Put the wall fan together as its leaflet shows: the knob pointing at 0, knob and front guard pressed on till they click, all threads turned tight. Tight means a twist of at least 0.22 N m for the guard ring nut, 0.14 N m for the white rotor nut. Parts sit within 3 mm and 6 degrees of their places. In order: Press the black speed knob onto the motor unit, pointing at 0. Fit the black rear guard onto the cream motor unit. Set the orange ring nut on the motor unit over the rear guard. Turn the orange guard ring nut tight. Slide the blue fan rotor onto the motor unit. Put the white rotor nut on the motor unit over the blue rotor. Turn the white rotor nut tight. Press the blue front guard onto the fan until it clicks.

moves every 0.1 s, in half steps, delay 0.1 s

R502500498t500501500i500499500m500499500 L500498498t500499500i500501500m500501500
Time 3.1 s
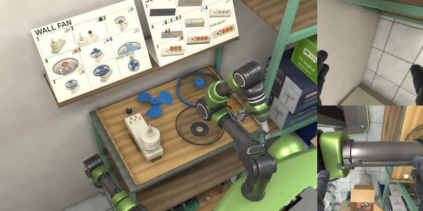C550 R577777452500600500440500580126t500425646i512574647m488574647e547799497 L411923480471588538553548430126t500575645i512426647m488426647e470860402

R494486498486500495500t500509500i500491500m500491500 L500496492502506502500t500491500i500509500m500509500
R484468499467498490500t500512500i500488500m500488500 L499494482502516504500t500488500i500512500m500512500
R468454500443500485500t500511500i500489500m500489500 L496492464505536510500t500489500i500511500m500511500
R452452499427502484500t500503500i500501500m500501500 L493488444507556516500t500498500i500500499m500500499
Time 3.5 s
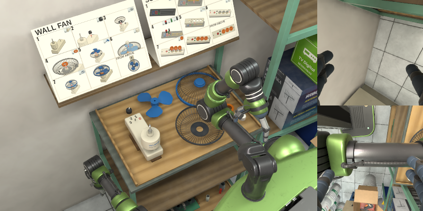C550 R575774452504599488440511579112t500435646i512564647m488564647e547800497 L411923479472587540548549427113t500566646i512436647m488436647e470862401

R446464499427504486500t500512501i500491501m500491501 L494482428507572524500t500487502i500510502m500510502
R450482499438506490500t500503500i500497500m500497500 L499476418504578530500t500497500i500504500m500504500
R462496500456506495500i500497499m500497499 L502478426500568530500t500488501i500510501m500510501
R476502499470506496500t500502500i500499500m500499500 L505482440499552524500t500472498i500522500m500522500
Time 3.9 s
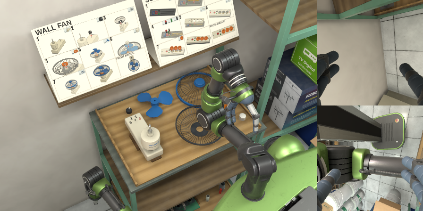C550 R567769452511588453443544569098t500443647i512558648m488558648e548812495 L410920469479583552514556418098t500557647i512442648m488442648e476871389

R488500499482504497500t500520500i500486501m500486501 L504488464499532516500t500495500i500504500m500504500
R496500500t500499500i500501500m500501500 Lt500510499i500493499m500493499
Rt500508500i500492500m500492500 L500498494500504504500t500519499
Rt500489499i500506499m500506499
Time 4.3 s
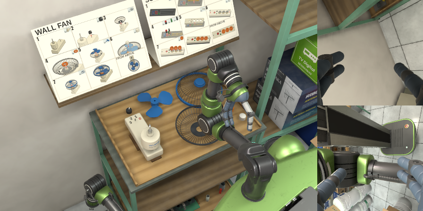C550 R564769452511580441446555564082t500452647i512552648m488552648e550819494 L411918461483581557487555418080t500548647i512451648m488451648e480876381

Ri500504499m500504499 Lt500504499i500497499m500497499
L502498500
Rt500496499
hold
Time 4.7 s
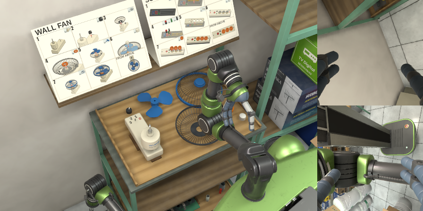C550 R564769452511580441446555564098t500442646i512557647m488557647e550819494 L411918461483581557487555417100t500559646i512442647m488442647e481876381

R504500494 L502496500
hold
hold
hold
hold
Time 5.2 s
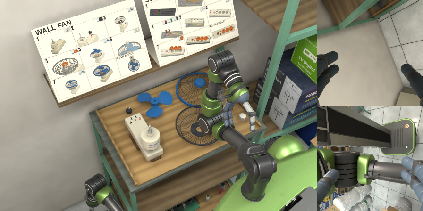C550 R564769451511580441446555564099t500441645i512557647m488557647e550819494 L411918462482581556487555417100t500559646i512442647m488442647e481876381

R500498498
R500494498 L502494498
R502486498e500490498 L502488498e498486502
R502478498e500480498 L502478498e498476502
R502468498e500470498 L500468498e498464502
R502460498e500464498 L500458498e498458502
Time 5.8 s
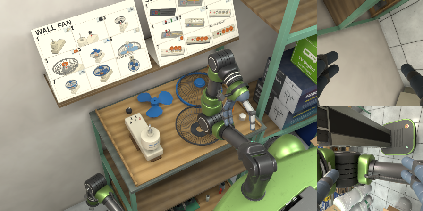C550 R564767451511580441446555564099t500441645i512557647m488557647e550817494 L411916462483581556487555417100t500559646i512442647m488442647e481875381

R502450498e500454500 L500450498e498452502
R502442498e498446500 L500440500e498448504
R502438498e498440502 L502436498e496446504
R502438496e498442500 L502438498e498446504
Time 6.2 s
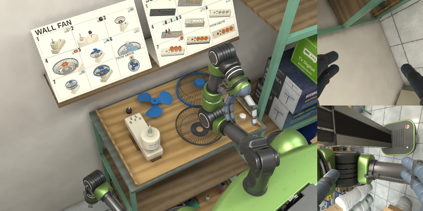C550 R564759451511580441446555564099t500441645i512557647m488557647e550809494 L411908461482581556487555417100t500559646i512442647m488442647e481867381

R502444496e498446500 L502444498e498446502
R500448498e500452498 L500448498e498446502
R500446498e500450498 L500444500e498446504
R500448498e500450498 L500446500e498446504
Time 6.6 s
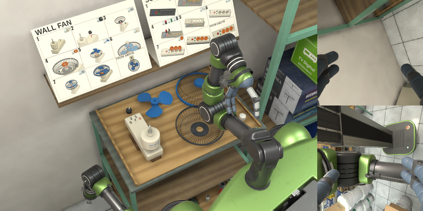C550 R564749451511580441446555564099t500441645i512557647m488557647e549799495 L411898461483581556487555417100t500559646i512442647m488442647e481858381

R502446498e500450500 L502446500e498446502
R502450498e500452498 L502450498e498446502
R502446498e500450500 L502446498e498446502
R502448498e500452498 L500448498e498446502
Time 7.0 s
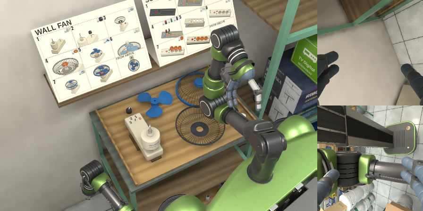C550 R564741451511580441446555564099t500441645i512557647m488557647e549790495 L411890462482581556487555417100t500559646i512442647m488442647e480849381

R502446498e500448500 L500444498e498446502
R502448498e500450498 L500446498e498446502
R502446496e500448500 L502444498e498446502
R502446496e498450498 L502446498e498446502
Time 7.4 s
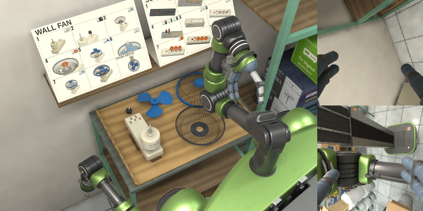C550 R564731451511580441446555564099t500441645i512557647m488557647e549781495 L411880462482581556487555417100t500559646i512442647m488442647e480840381

R502448496e500450498 L502448498e498446502
R502446498e500450498 L500446498e498446504
R502448498e500452498 L500448498e498446504
R502446498e500450500 L500444498e498446504
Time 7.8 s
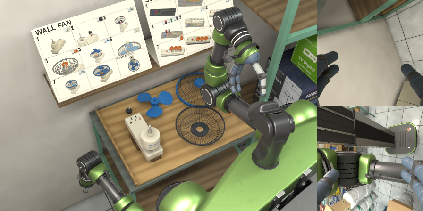C550 R564722451511580441446555564099t500441645i512557647m488557647e549772495 L411871462483581556487555417100t500559646i512442647m488442647e481831381

R502450498e500452498 L502448498e498446502
R502448498e500452498 L502446498e498446502
R502448498e500452498 L502448498e498446502
R500444496e498448500 L502444500e498446504
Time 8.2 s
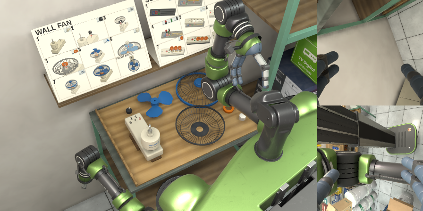C550 R564713451511580441446555564099t500441645i512557647m488557647e550763495 L411862461483581556487555417100t500559646i512442647m488442647e481822381

R500446496e498450498 L500446500e496446504
R500446496e498450498 L500446500e496446504
R502448498e500452498 L500448498e498446502
R502448498e500452498 L502446498e498446502
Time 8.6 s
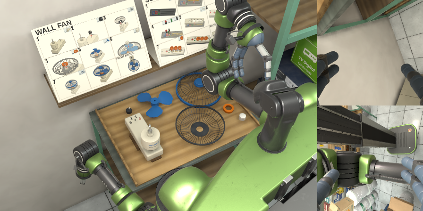C550 R564703451511580441446555564099t500441645i512557647m488557647e549754495 L411853462482581556487555417100t500559646i512442647m488442647e480813381

R502448498e500450500 L502446498e498446502
R502448498e500452498 L502448498e498446502
R502452498e500454498 L502450498e498446502
R502458498e502460496 L502456498e498446502
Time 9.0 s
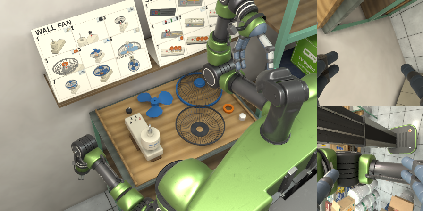C550 R564694451511580441446555564099t500441645i512557647m488557647e549745495 L411844462482581556487555417100t500559646i512442647m488442647e481804381

R502466496e502470496 L500464498e498454502
R502474496e500478498 L500476498e498468502
L500486498e498482502
L502492498
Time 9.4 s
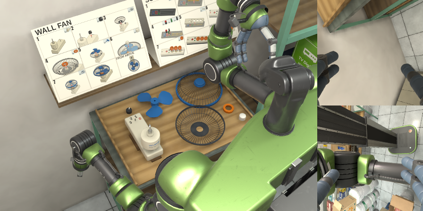C550 R564688451511580441446555564099t500441645i512557647m488557647e550739494 L411837462483581556487555417100t500559646i512442647m488442647e481796381

hold
hold
R490494497486500499500 L509494490498512508500
R476492499470504500500 L517490479495526520500
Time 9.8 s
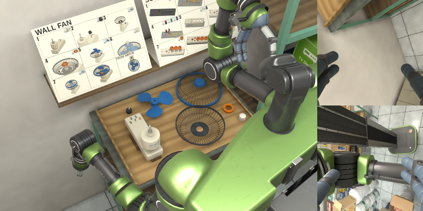C550 R564688451511580441446555564099t500441645i512557647m488557647e550738494 L411837462483581556487555417100t500559646i512442647m488442647e481795381

R448492501442510499500 L532482462488550537500
R424492504420518499500 L543472450483568553500
R399498510402528502500 L554464439476582563500
R385504515396538504500 L560460433472588569500
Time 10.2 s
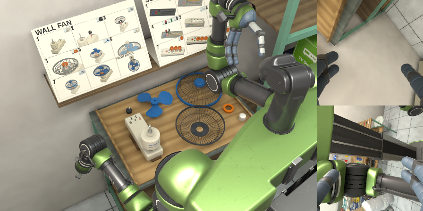C550 R554686451507554416450575544099t500441645i512557647m488557647e552749490 L416834455481581556452542423100t500559646i512442647m488442647e488799374

R378518523397548506500 L562458427466590572500
R376530529401558506500 L566456428462590572500
R378546537406566503500 L566454426458588572500
R383560545410574499500 L568452426454586571500
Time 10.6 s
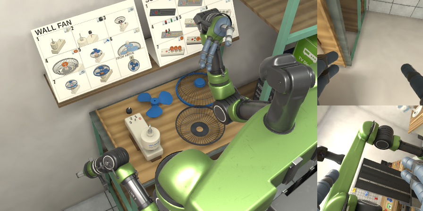C550 R532688455479496402454589506099t500441645i512557647m488557647e560775475 L427827444476583550409499458100t500559646i512442647m488442647e503804357

R393578554416580493500 L570452424452584573500
R404596561425584488500 L575452422448582573500
R420616564433586480500 L577452420446580573500
R436630564439584473500 L577452420442578573500
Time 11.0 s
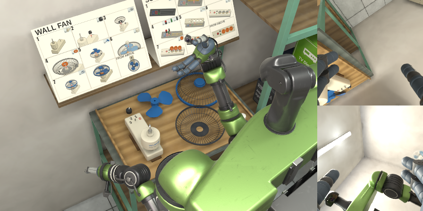C550 R513700466438456435455588483099t500441645i512557647m488557647e574796449 L438819430463584540412455512100t500559646i512442647m488442647e517803337

R454642562446582465500 L575452420442574571500
R471650558452576459500 L570454424444568567500
R489656551459572454500 L558462439457554556500
R503658544463566450500 L541472456468538540500
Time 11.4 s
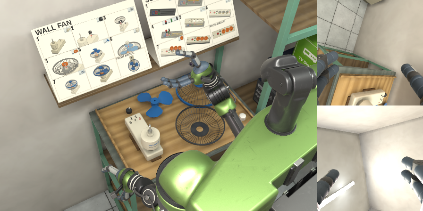C550 R504725478410459487463589474099t500441645i512557647m488557647e592804423 L450811416444577533452439562100t500559646i512442647m488442647e527794314

R518658535467562448500 L521484475483520523500
R528658530471556444500
R541658520473552440500
R551654515475548439500 L502500500500502500500
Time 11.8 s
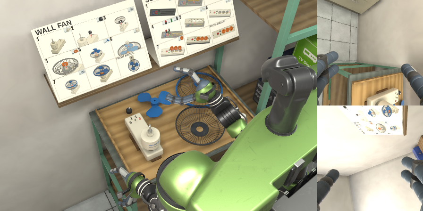C550 R507754485404491527481592466099t500441645i512557647m488557647e608802403 L454808412438572532469440574100t500559646i512442647m488442647e530788303

R564652506478544437500
R570642500479538439500
R562610496483530449500
R546578493488520461500
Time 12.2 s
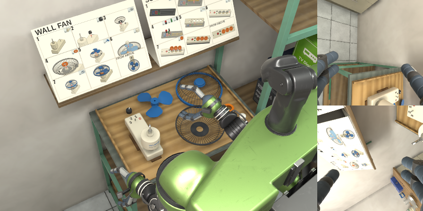C550 R518780487418529549505590456099t500441645i512557647m488557647e621797391 L454808412438572533470440574100t500559646i512442647m488442647e530788303

R534554494492512471500
R532548494493510474500
R530544496493508476500
R539550492492510471500
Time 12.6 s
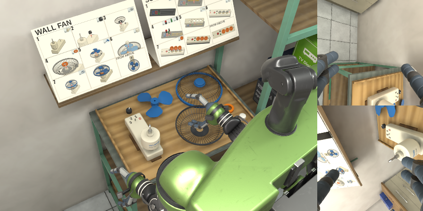C550 R525790486428544554516586451099t500441645i512557647m488557647e626794386 L454808412438572533470440574100t500559646i512442647m488442647e531788303

R561570485488514457500
R585592477483520443500
R604600470482520433500
R606594468482518433500
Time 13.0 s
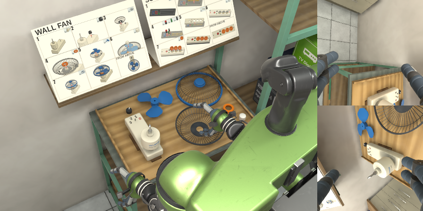C550 R537804483449566555534574442099t500441645i512557647m488557647e631791383 L454808412438572533470440574100t500559646i512442647m488442647e531788303

R588570473485512445500
R563546480488508459500
R535524490493504478500
R514510495
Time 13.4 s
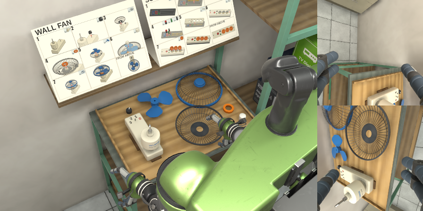C550 R552816478476582552550556434099t500441645i512557647m488557647e637787380 L454808412438572533470440574100t500559646i512442647m488442647e531788303

hold
hold
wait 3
R498500504 L498502500
hold
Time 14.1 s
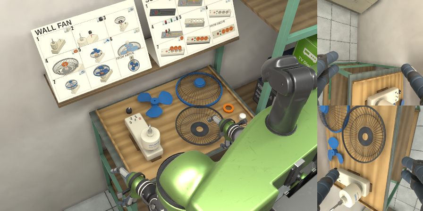C550 R553817478478583551551554433099t500441645i512557647m488557647e637786380 L454808412438572533470440574100t500559646i512442647m488442647e530788303

hold
hold
R498500500
B502496498
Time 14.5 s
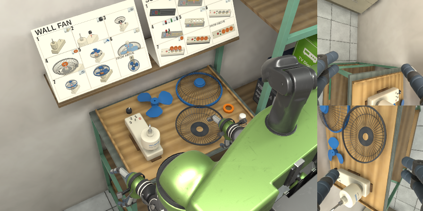C550 R553817479478583551551554433099t500441645i512557647m488557647e637787380 L454808412438572533470440574100t500559646i512442647m488442647e531788303

B506487494
B511475489
B516462483
B520451478
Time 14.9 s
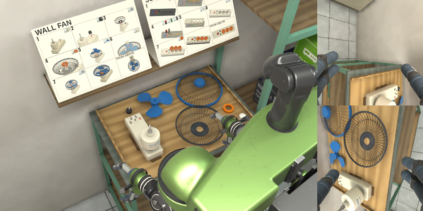C550 R557817483480583552549555432099t500441645i512557647m488557647e639787384 L458808419439572534471440574100t500559646i512442647m488442647e532788308

R507504512498500500500 B523444475
B525440473
B525439473
B524442474
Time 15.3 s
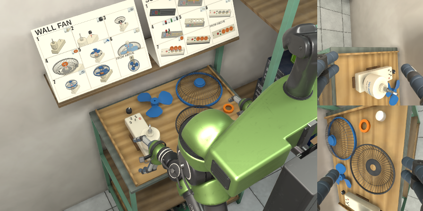C550 R580818507484584552544554428099t500441645i512557647m488557647e652787399 L476808450442572538477440577100t500559646i512442647m488442647e540788331

B522448476
B518457480
B514468485
B508480491
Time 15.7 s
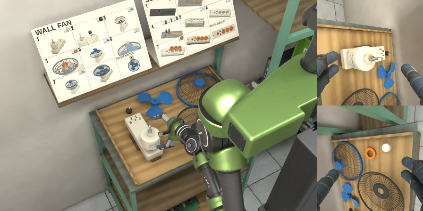C550 R601818525487584553539554425099t500441645i512557647m488557647e667787413 L493808475444572541482440578100t500559646i512442647m488442647e550788353

hold
hold
hold
hold
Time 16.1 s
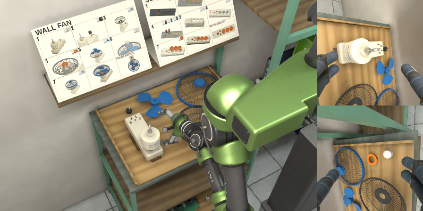C550 R604817527487583554539554425099t500441645i512557647m488557647e671787417 L496808478444572542482440578100t500559646i512442647m488442647e554788358

hold
hold
hold
hold
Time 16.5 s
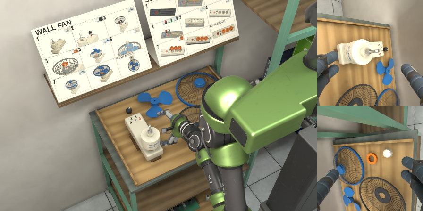C550 R604817527488583554539554425099t500441645i512557647m488557647e670787416 L495808478445572542483440578100t500559646i512442647m488442647e553788358

hold
hold
R503510484488506505500t500506500i500495500m500495500 L493506516506494492500t500495500i500506500m500506500
R512524469473514511500t500512500i500489500m500489500 L486512537513486481500t500489500i500512500m500512500
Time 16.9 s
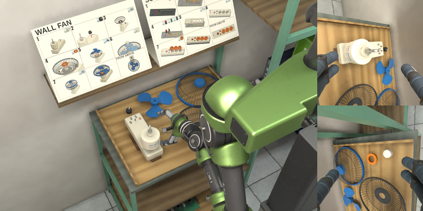C550 R604817527488583554539554425099t500441645i512557647m488557647e670787416 L495808478445572542482440578100t500559646i512442647m488442647e553788358

R522546439449528517500t500512500i500489500m500489500 L474522571524474465500t500489500i500512500m500512500
R529562416431540522500t500512500i500489500m500489500 L465528592533466454500t500489500i500512500m500512500
R530572394417548521500t500512500i500488500m500488500 L458530604535462450500t500489500i500512500m500512500
R531570386415550517500t500512500i500488500m500488500 L454528604535460452500t500488500i500512500m500512500
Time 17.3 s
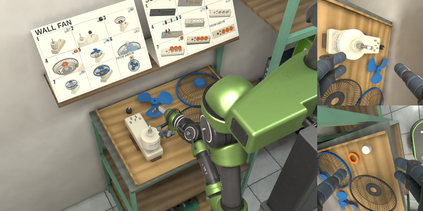C550 R607826515485595529519531407073t500455645i512545647m488545647e670786415 L491812489453576545459436564074t500547646i512456646m488456646e551795369

R524556401429542512500t500505500i500497500m500497500 L448528599533460456500t500488500i500512500m500512500
R516538425448532507500t500518496i500486498m500486498 L442530597530460458500t500496500i500503500m500503500
R508520456470518502500t500503500i500497500m500497500 L436530599530458458500t500483496i500513498m500513498
Rt500517496i500485497m500485497 L430532602530456458500t500498500i500501500m500501500
